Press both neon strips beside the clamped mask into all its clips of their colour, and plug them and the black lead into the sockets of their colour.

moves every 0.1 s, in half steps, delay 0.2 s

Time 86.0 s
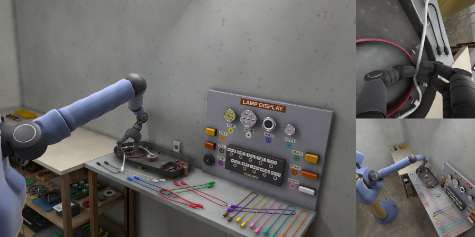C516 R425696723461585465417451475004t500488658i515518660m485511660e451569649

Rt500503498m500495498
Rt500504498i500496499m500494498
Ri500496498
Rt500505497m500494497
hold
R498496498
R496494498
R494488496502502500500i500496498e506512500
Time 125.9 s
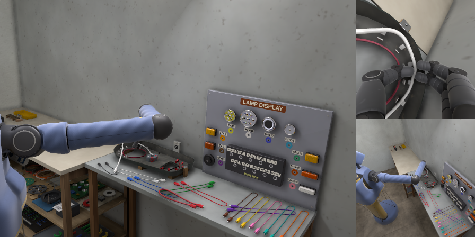C516 R439689757468576557513444582002t500485658i515511660m485509661e487612601

hold
Ri500499500
hold
hold
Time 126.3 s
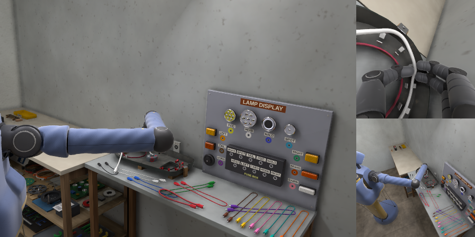C516 R438690758459569559521444580002t500485658i515511660m485509661e488622597

R498496496502500500500
R496496496502500502500
R496498496502500504500
R496498496504500506500
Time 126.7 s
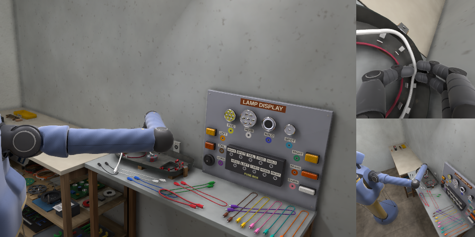C516 R439690757459569559521444580002t500485658i515511660m485509661e488623597

R494498494505502512500e501538482
R496498494507504517500
R498500496507504515500
R498498498505504510500
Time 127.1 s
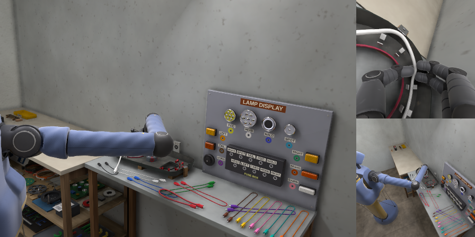C516 R438691757455565561525443579002t500485658i515511660m485509661e489629595

R496498498504502506500
hold
R498498498
Ri500498499
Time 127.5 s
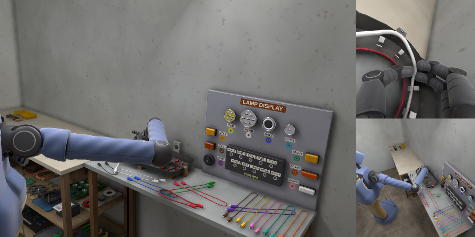C516 R437691757452559565532443576002t500486658i515511660m485509661e488637591

hold
Rt500503499m500495498
R500498498500498500500
hold
R502496500500498500500i500498499
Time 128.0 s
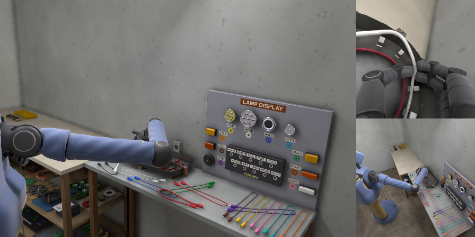C516 R437691757451559565532443576001t500486658i515510660m485509661e488637591

R504496500500496500500
R504496498
R502496498500498500500
hold
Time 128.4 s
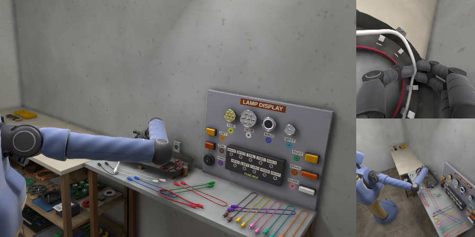C516 R438691757450559563530443577001t500486658i515510660m485509661e488635592

Rm500495497
Rt500502499m500496498
Ri500499499
hold
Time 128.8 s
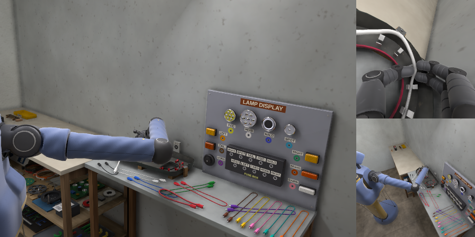C516 R439691758449559563530443577001t500486658i515510660m485509661e488634593

hold
Rt500499500i500502500m500501499
Rt500493501i500508500m500509499
Rt500490502i500512500m500514499
Rt500489502i500511500m500513499
R498498496t500491502
Rt500491502
hold
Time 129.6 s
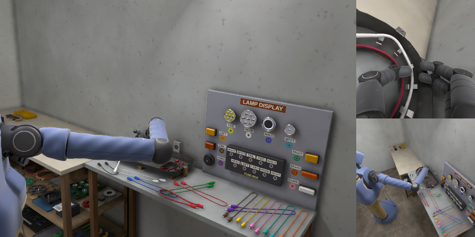C516 R439690758449559563530443577018t500480658i515521660m485520660e488634592

Rt500494501
hold
hold
Rt500498502
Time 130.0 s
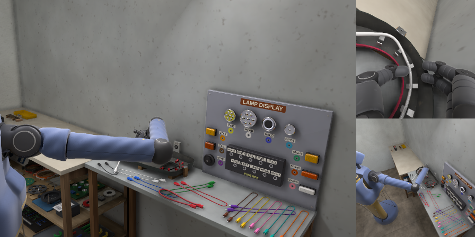C516 R439691757449559563529444577028t500473658i515524660m485524660e489634592

R496496496
Rt500499502
R496496494t500500502
R497494492
R497492490t500501502
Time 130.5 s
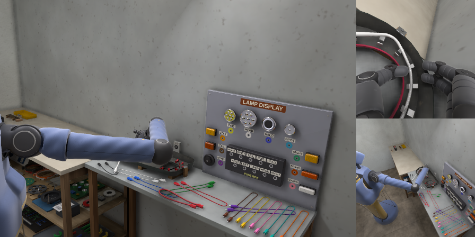C516 R439691757449559563529443577028t500473658i515524660m485524660e488635592

R499488486t500501501
R505484482t500502499
R511482481
R513482481
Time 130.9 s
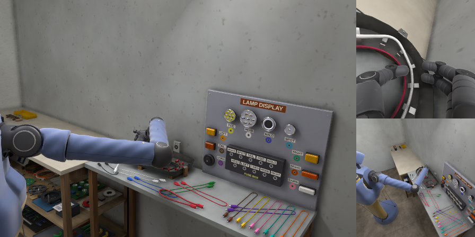C516 R439689755449559563530443577028t500474660i515524660m485524660e488638590

R509486485
R507488490
hold
hold
